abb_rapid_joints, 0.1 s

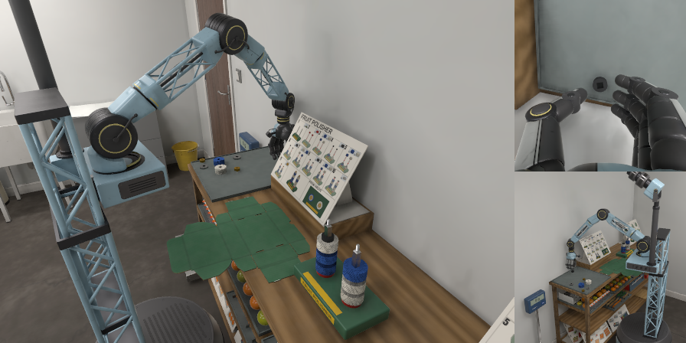R joints 2 55 15 85 -18 43 -69, 818 100 73, -1 0 -100, 1 100 0, 45, tips 0 -35 175, 30 33 178, 0 33 178, -30 33 178. Torso joints 631. Base. Camera -86 -1053 740, 48 75 -45, 83 -56 -5
MoveAbsJ [1.9,55.2,14.7,84.5,-18.1,42.9,-69.5], vmax, fine, tool0;
g_MoveTo 44.6;
Set_thumb [0.0,-35.1,175.4];
Set_index [30.3,33.4,177.9];
Set_middle [0.0,32.8,178.0];
Set_ring [-30.3,32.7,177.8];
Set_torso [631.1];
Set_base [0.0,0.0,0.0];

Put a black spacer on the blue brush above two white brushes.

MoveAbsJ [1.7,56.7,14.3,84.2,-18.4,41.8,-69.3], vmax, fine, tool0;
g_MoveTo 44.9;
Set_thumb [0.0,-35.6,175.5];
Set_index [30.3,33.5,177.8];
Set_middle [0.0,32.5,178.2];
Set_ring [-30.3,32.8,177.8];
Set_base [0.0,-0.1,0.0];
